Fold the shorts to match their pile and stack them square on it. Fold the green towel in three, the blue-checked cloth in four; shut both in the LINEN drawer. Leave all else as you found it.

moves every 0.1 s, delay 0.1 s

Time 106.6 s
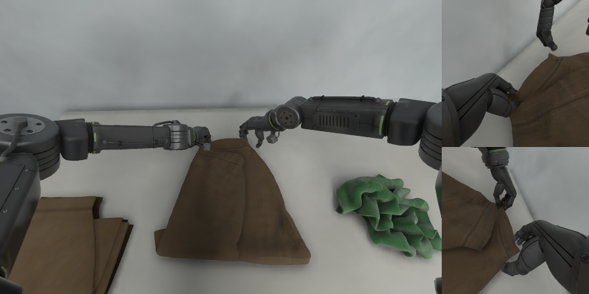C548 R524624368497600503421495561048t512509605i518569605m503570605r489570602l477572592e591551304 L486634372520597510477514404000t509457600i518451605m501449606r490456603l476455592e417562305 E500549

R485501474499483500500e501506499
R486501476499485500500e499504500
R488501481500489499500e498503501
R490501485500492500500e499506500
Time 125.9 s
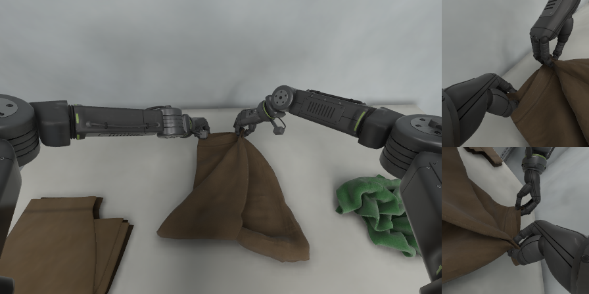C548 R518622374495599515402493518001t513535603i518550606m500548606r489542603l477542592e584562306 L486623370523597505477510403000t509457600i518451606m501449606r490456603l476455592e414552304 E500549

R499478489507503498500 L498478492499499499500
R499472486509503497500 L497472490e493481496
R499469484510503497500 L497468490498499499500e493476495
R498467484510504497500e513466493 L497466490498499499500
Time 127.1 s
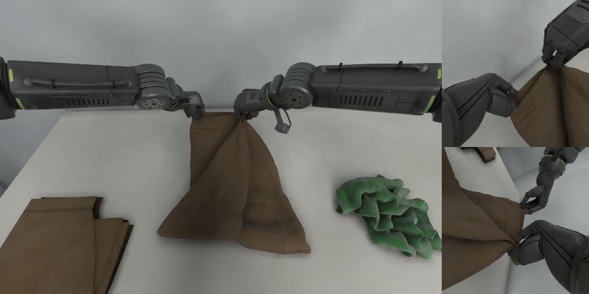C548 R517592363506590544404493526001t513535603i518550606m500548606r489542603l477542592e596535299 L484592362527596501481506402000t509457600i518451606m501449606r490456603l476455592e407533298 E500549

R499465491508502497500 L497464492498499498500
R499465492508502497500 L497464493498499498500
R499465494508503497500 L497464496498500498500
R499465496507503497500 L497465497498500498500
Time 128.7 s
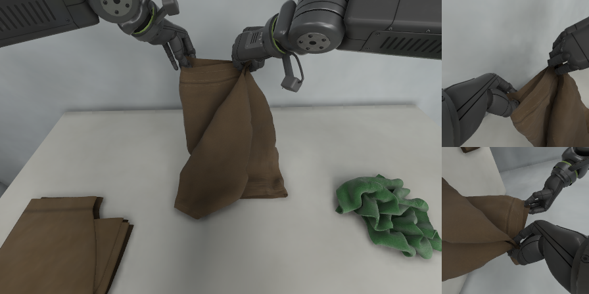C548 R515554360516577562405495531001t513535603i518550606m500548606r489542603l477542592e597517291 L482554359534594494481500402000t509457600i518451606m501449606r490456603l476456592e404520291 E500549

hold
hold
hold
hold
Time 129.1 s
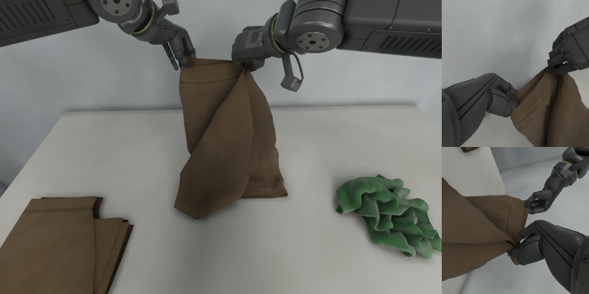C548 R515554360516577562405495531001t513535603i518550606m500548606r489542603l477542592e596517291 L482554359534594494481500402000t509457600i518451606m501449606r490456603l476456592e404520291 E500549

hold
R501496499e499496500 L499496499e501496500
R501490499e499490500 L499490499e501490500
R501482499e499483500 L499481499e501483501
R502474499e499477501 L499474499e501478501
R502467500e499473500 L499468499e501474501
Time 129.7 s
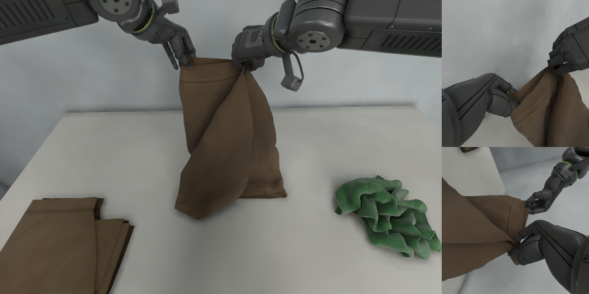C548 R515553359516577562405495531001t513535603i518550606m500548606r489542603l477542592e596516291 L482553359534594494481500402000t509457600i518451606m501449606r490456603l476456592e405519290 E500549

R501468500e499473501 L499469499e501474501
R501470500e499473501 L499470499e501474501
R501473499e499474501 L499473499e501475501
R501473499e499475501 L499473499e501475501
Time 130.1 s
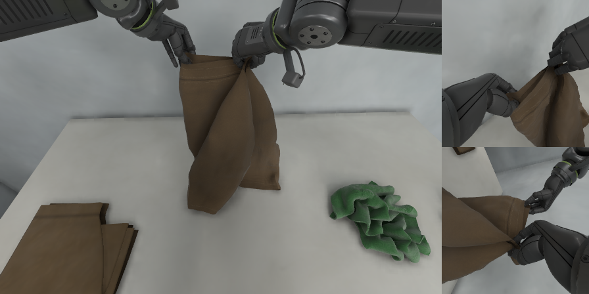C548 R515552360516577562405495531001t513535603i518550606m500548606r489542603l477542592e596516291 L482552359534594494481500402000t509457600i518451606m501449606r490456603l476456592e405519291 E500549

R501474499e499476501 L498474499e500476501
R501474499e499476501 L498475499e500476501
R501474499e499476501 L498475499e500476501
R501475500e499476501 L499475499e501476501
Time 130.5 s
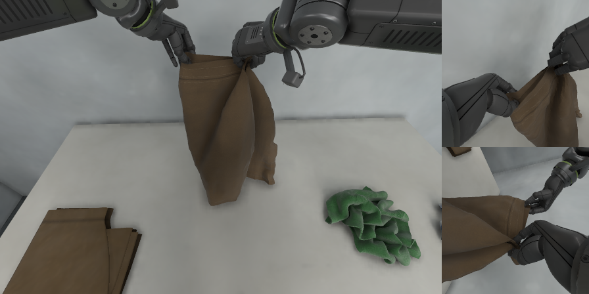C548 R515552359516577562405495531001t513535603i518550606m500548606r489542603l477542592e596516291 L482552359534594494481500402000t509457600i518451606m501449606r490456603l476456592e405519290 E500549

R501476500e499476501 L499475499e501477501
R501476499e499477501 L499476499e501478502
R501479499e500478502 L499480499e500479502
R501486499e500483502 L499486499e499484502
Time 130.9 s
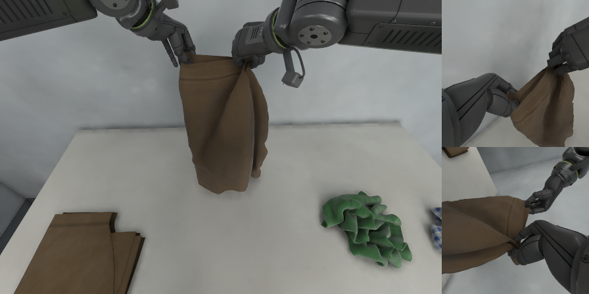C548 R515552360516577562405495531001t513535603i518550606m500548606r489542603l477542592e596516291 L482552359534594494481500402000t509457600i518451606m501449606r490456603l476456592e405519290 E500549

Le500491501
hold
hold
hold
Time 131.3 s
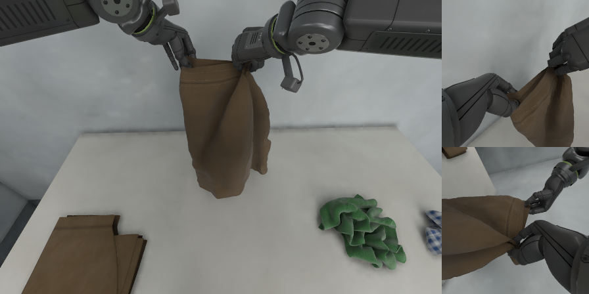C548 R515554360516577562405495531001t513535603i518550606m500548606r489542603l477542592e596517291 L482554359534594494481500402000t509457600i518451606m501449606r490456603l476456592e405519291 E500549

hold
hold
hold
hold
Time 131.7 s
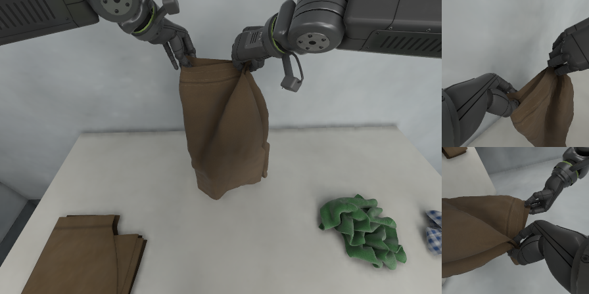C548 R515554359516577562405495531001t513535603i518550606m500548606r489542603l477542592e596517291 L482554359534594494481500402000t509457600i518451606m501449606r490456603l476456592e405519290 E500549

hold
hold
hold
hold
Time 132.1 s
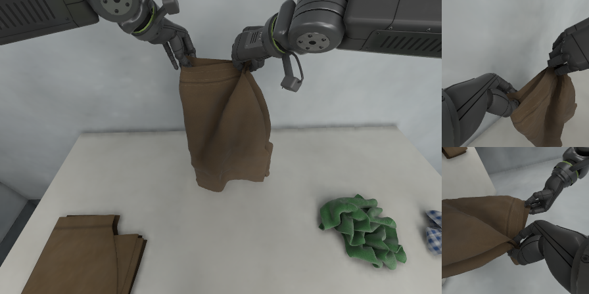C548 R515554360516577562405495531001t513535603i518550606m500548606r489542603l477542592e596517291 L482554359534594494481500402000t509457600i518451606m501449606r490456603l476456592e405519290 E500549

hold
hold
hold
hold
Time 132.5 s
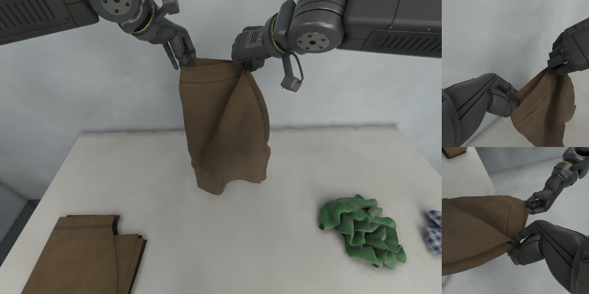C548 R515554360516577562405495531001t513535603i518550606m500548606r489542603l477542592e596516291 L482554359534594494481500402000t509457600i518451606m501449606r490456603l476456592e405519290 E500549

hold
hold
hold
hold
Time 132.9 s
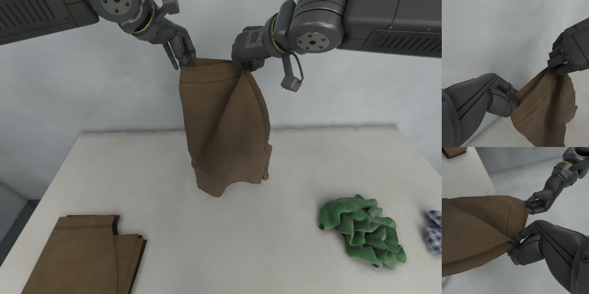C548 R515554360516577562405495531001t513535603i518550606m500548606r489542603l477542592e596516291 L482554359534594494481500402000t509457600i518451606m501449606r490456603l476456592e405519290 E500549

hold
hold
hold
hold
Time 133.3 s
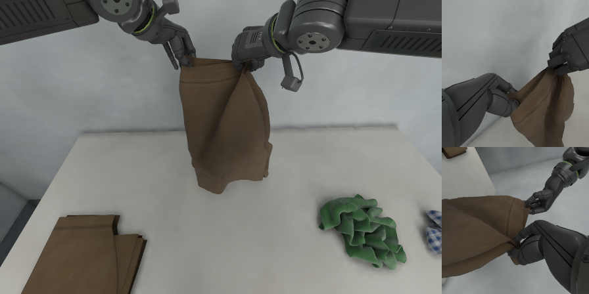C548 R515554360516577562405495531001t513535603i518550606m500548606r489542603l477542592e596516291 L482554359534594494481500402000t509457600i518451606m501449606r490456603l476456592e405519290 E500549

hold
hold
hold
hold
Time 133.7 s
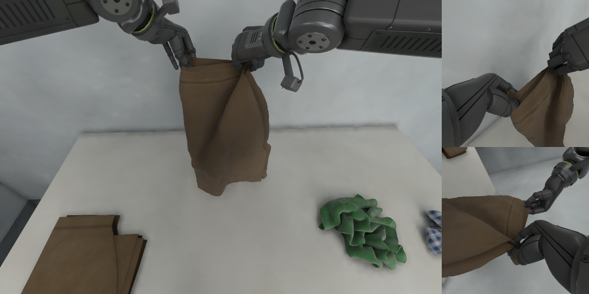C548 R515554360516577562405495531001t513535603i518550606m500548606r489542603l477542592e596516291 L482554359534594494481500402000t509457600i518451606m501449606r490456603l476456592e405519290 E500549

hold
hold
hold
hold
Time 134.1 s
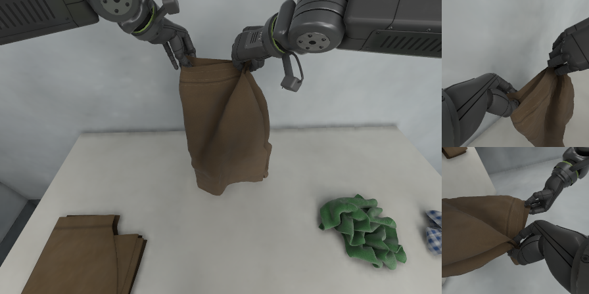C548 R515554360516577562405495531001t513535603i518550606m500548606r489542603l477542592e596516291 L482554359534594494481500402000t509457600i518451606m501449606r490456603l476456592e405519290 E500549

hold
hold
hold
hold
hold
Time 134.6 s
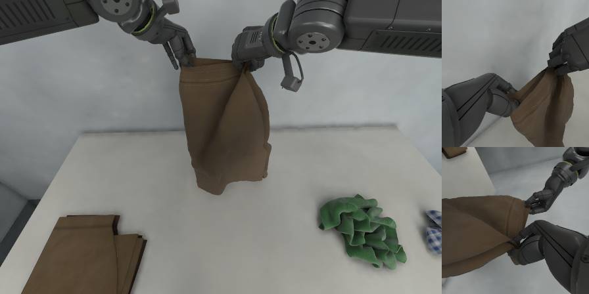C548 R515554360516577562405495531001t513535603i518550606m500548606r489542603l477542592e596516291 L482554359534594494481500402000t509457600i518451606m501449606r490456603l476456592e405519290 E500549

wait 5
R501498503501499502500 L497499502
R500498507501496504500 L496499507
R499498514501493507500 L494499513501500500500
R498498519501491510500 L493498518
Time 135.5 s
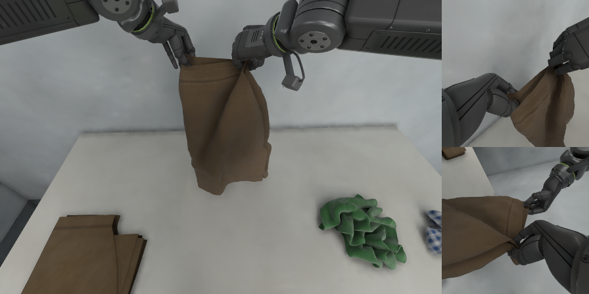C548 R515554361512577563404492528001t513536603i518550606m500548606r489542603l477542592e597517291 L482553361534594494481500402000t509457600i518451606m501449606r490456603l476456592e405519291 E500549

R498497522501490511500 L492498521502500500500
R498497522502489512500 L492498522
R498497522502489512500 L492498522502501499500
R498497522502489512500 L492497521
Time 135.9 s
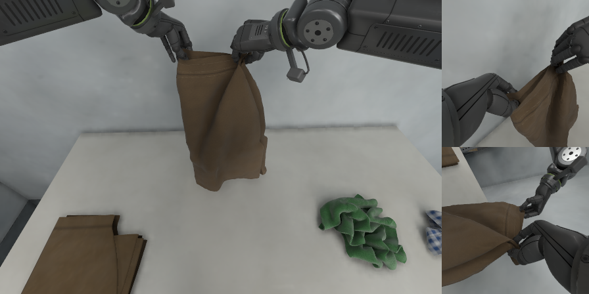C548 R513553367496577564403481517001t513536603i518551606m500548606r489542603l477542592e598523293 L479553367534594495481501402000t509457600i518451606m501449606r490456603l476456592e407521293 E500549

R497496523502489512500 L492497521
R497497523503489512500 L492497521502500500500
R498497521502490512500 L493498519
R499498517502491510500 L493498517502500500500
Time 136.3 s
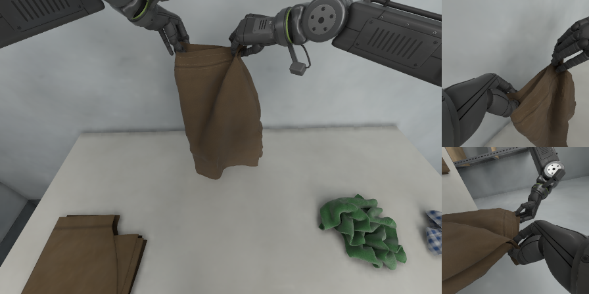C548 R511553376477574563405468504000t513536603i518551606m500548606r489542603l477542592e597534298 L477552375534594496480503402000t509457600i518451606m501449606r490456603l476456592e409523296 E500549

R499498513502493508500i498474487 L495499512
R499498509502495506500 L496499509e507501504
R499498505501497504500
R500498501 L498498501
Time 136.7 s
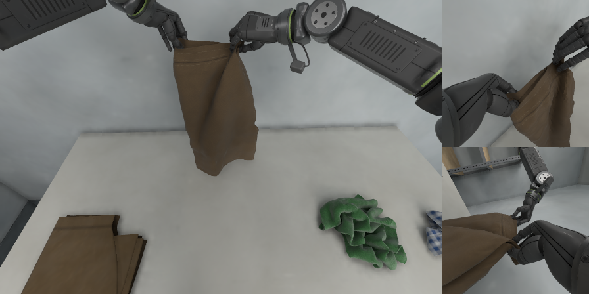C548 R510552381464570561409458494000t514537603i519551606m500548606r489542603l477542592e594544301 L475553380534594497479504402000t509457600i518451606m501449606r490456603l476456592e412525297 E500549

hold
hold
hold
hold
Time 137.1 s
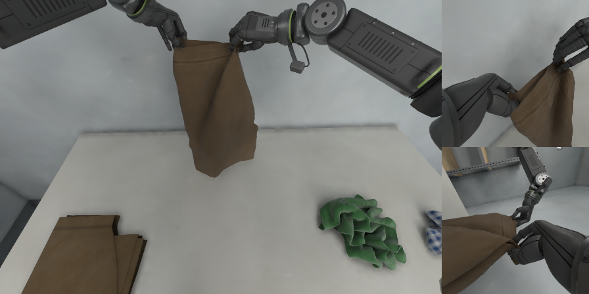C548 R510552382462569561410457493000t514537603i519551606m500548606r489542603l477542592e594545302 L475552381534594497480504402000t509457600i518451606m501449606r490456603l476456592e412524298 E500549

hold
hold
B498503500
B495509501
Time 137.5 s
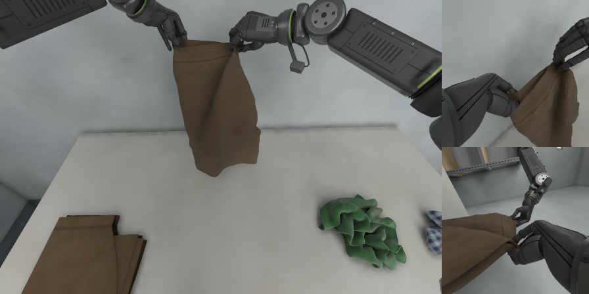C548 R510552382462569561410457493000t514537603i519551606m500548606r489542603l477542592e594545302 L475552381534594497480504402000t509457600i518451606m501449606r490456603l476456592e412524298 E500549

B490517501
B485525501
B480533502
B477539503
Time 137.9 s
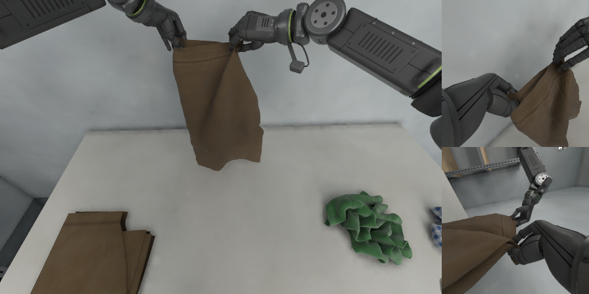C549 R509553381461569561410456493000t514537603i519551606m500548606r489542603l477542592e594545302 L474553381534594497480504402000t509457600i518451606m501449606r490456603l476456592e412524298 E500549

B473545503
B470550503
B468554503
B466557503
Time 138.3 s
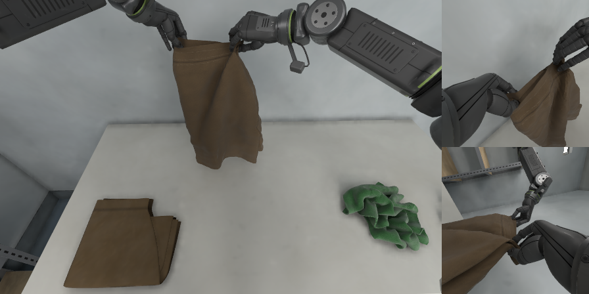C548 R509552382461569561410457493000t514537603i519551606m500548606r489542603l477542592e596545303 L475552381534594497480504402000t509457600i518451606m501449606r490456603l476456592e414524299 E500549

B465559503
B464560504
B464561504
B464560504
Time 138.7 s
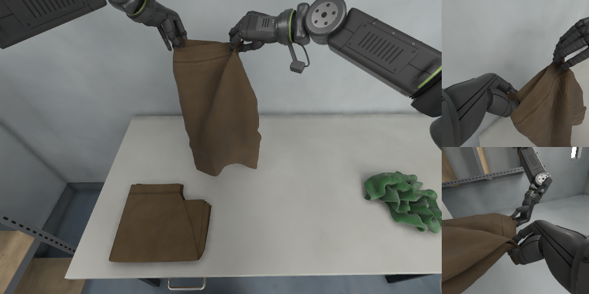C548 R510552382462569561410457493000t514537603i519551606m500548606r489542603l477542592e597545304 L475552381534594497480504402000t509457600i518451606m501449606r490456603l476456592e415524300 E500549

B465558503
B467554503
B470550503
B473546503
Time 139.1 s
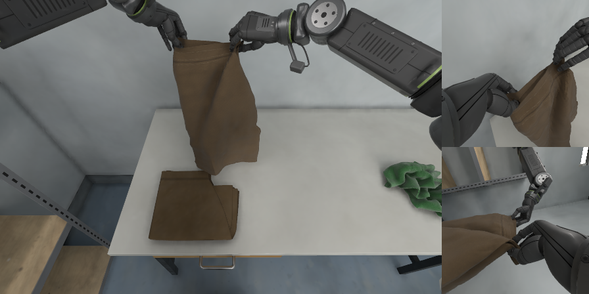C548 R510552382462569561410457493000t514537603i519551606m500548606r489542603l477542592e597545304 L475552381534594497480505402000t509457600i518451606m501449606r490456603l476456592e416524300 E500549

B476540503
B480534502
B484527501
B489519501
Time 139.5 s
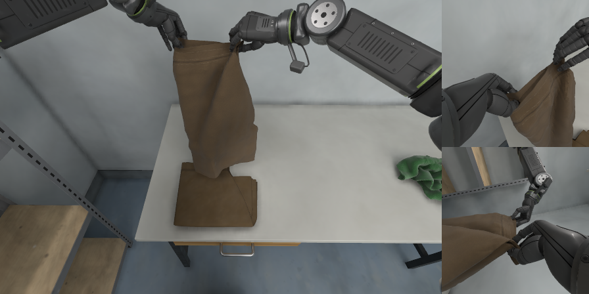C548 R510552382462569561410457493000t514537603i519551606m500548606r489542603l477542592e596545303 L475553381534594497480504402000t509457600i518451606m501449606r490456603l476456592e415524299 E500549

B493511501
Rr501499500
hold
hold
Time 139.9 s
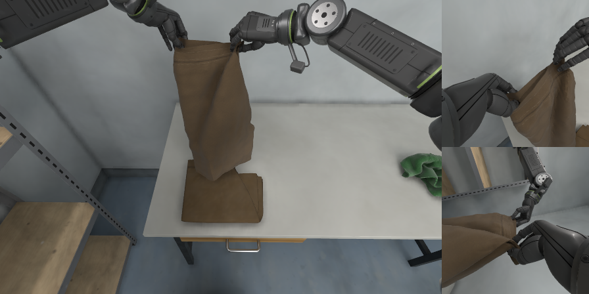C548 R510552382462569561410457493000t514537603i519551606m500548606r489542603l477542592e594546302 L475553382534594497480504402000t509457600i518451606m501449606r490456603l476456592e413524298 E500549

hold
hold
hold
hold
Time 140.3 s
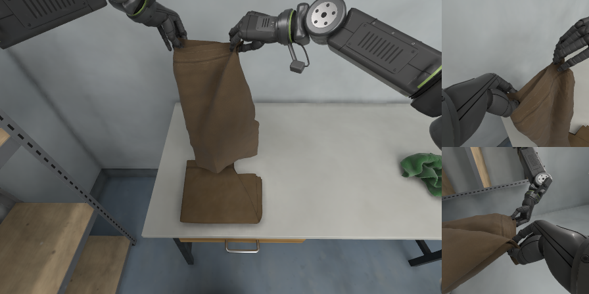C548 R510552382462569561410457493000t514537603i519551606m500548606r490542603l477542592e594545302 L475553381534594497480504402000t509457600i518451606m501449606r490456603l476456592e412524298 E500549

hold
hold
hold
R500499498 L500499498
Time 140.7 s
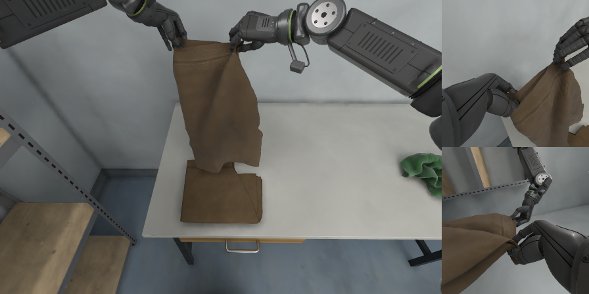C548 R510552382462569561410457493000t514537603i519551606m500548606r490542603l477542592e594545302 L475553381534594497480504402000t509457600i518451606m501449606r490456603l476456592e412524298 E500549

hold
hold
hold
hold
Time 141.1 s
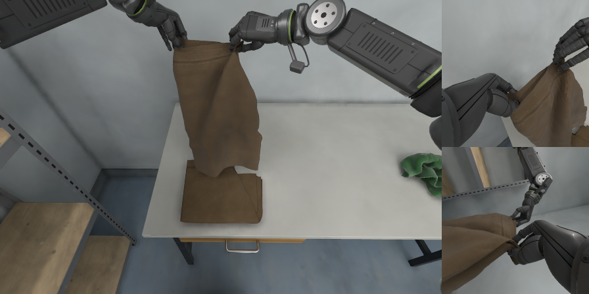C548 R510552382462569561410457493000t514537603i519551606m500548606r490542603l477542592e594545302 L475552381534594497480504402000t509457600i518451606m501449606r490456603l476456592e412524298 E500549

hold
hold
hold
hold
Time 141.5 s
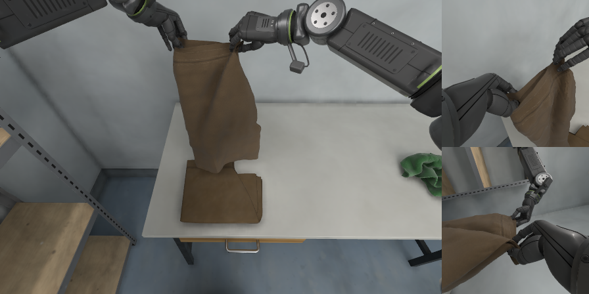C548 R509553382462569561410457493000t514537603i519551606m500548606r490542603l477542592e594545302 L475553381534594497480504402000t509457600i518451606m501449606r490456603l476456592e412524298 E500549

hold
hold
hold
hold
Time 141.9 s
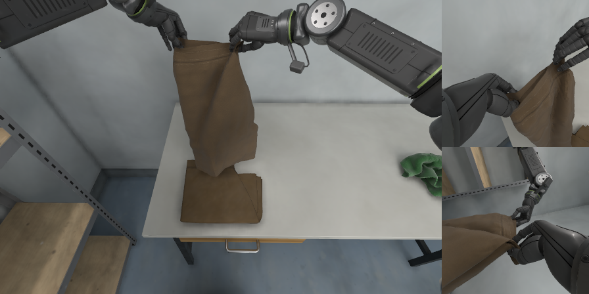C548 R509552382462569561410457493000t514537603i519551606m500548606r490542603l477542592e594545302 L475553381534594497480504402000t509457600i518451606m501449606r490456603l476456592e412524298 E500549

hold
hold
hold
hold
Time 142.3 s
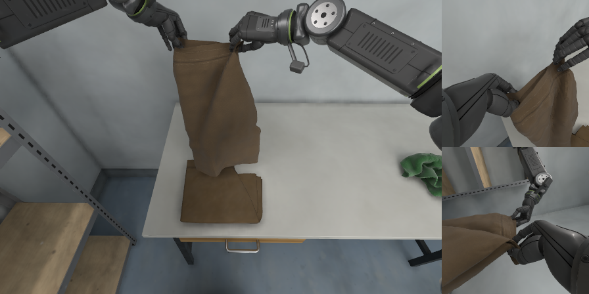C548 R509552382462569561410457493000t514537603i519551606m500548606r490542603l477542592e594545302 L475553381534594497480504402000t509457600i518451606m501449606r490456603l476456592e412524298 E500549

hold
hold
hold
hold
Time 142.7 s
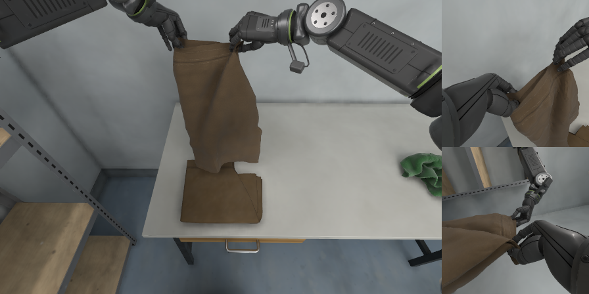C548 R509552382462569561410457493000t514537603i519551606m500548606r490542603l477542592e594545302 L475553381534594497480504402000t509457600i518451606m501449606r490456603l476456592e412524298 E500549

hold
hold
hold
hold
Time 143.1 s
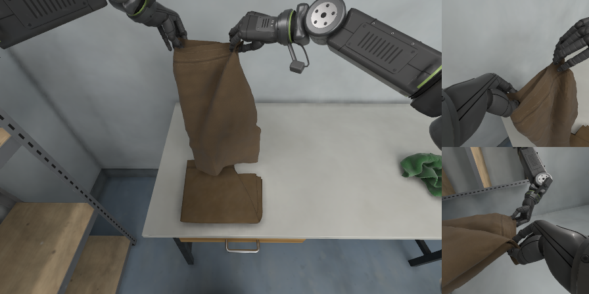C548 R509552382462569561410457493000t514537603i519551606m500548606r490542603l477542592e594545302 L475553381534594497480504402000t509457600i518451606m501449606r490456603l476456592e412524298 E500549

hold
hold
hold
hold
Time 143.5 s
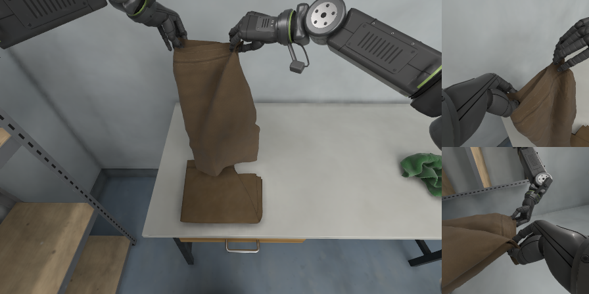C548 R509552382462569561410457493000t514537603i519551606m500548606r490542603l477542592e594545302 L475553381534594497480504402000t509457600i518451606m501449606r490456603l476456592e412524298 E500549

hold
hold
hold
hold
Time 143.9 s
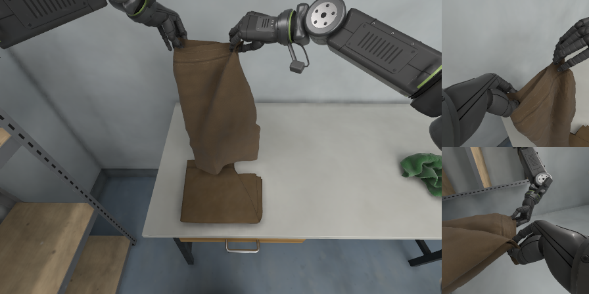C548 R509552382462569561410457493000t514537603i519551606m500548606r490542603l477542592e594545302 L475553381534594497480504402000t509457600i518451606m501449606r490456603l476456592e412524298 E500549

hold
hold
hold
hold
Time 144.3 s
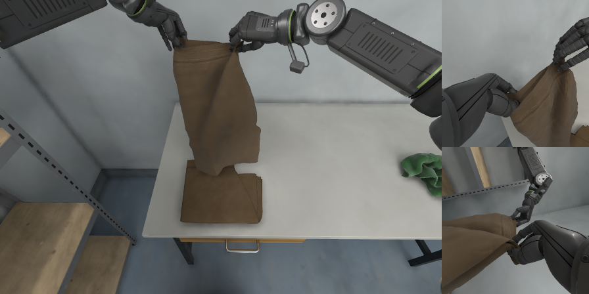C548 R509552382462569561410457493000t514537603i519551606m500548606r490542603l477542592e594545302 L475553381534594497480504402000t509457600i518451606m501449606r490456603l476456592e412524298 E500549

hold
hold
hold
hold
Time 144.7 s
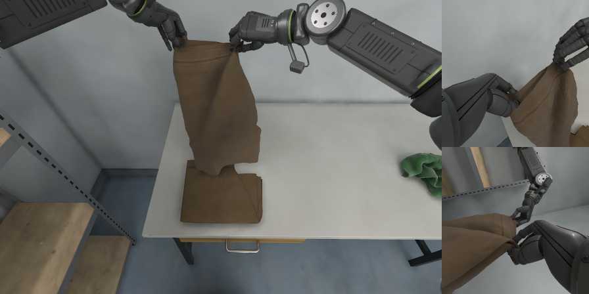C548 R509552382462569561410457493000t514537603i519551606m500548606r490542603l477542592e594545302 L475553381534594497480504402000t509457600i518451606m501449606r490456603l476456592e412524298 E500549

hold
hold
hold
hold
hold
